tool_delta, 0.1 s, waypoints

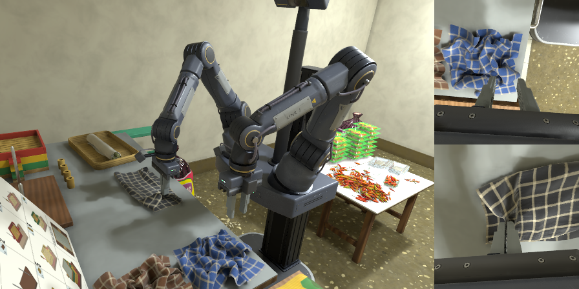R -138 565 903, -2 100 2, -60 -2 80, 2. L 88 477 683, 0 100 0, 81 0 59, 34. Base. Camera 1390, 3 39 92, 100 -7 0

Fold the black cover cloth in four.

R502514480500500500498 L500500500501500500500 B500501500
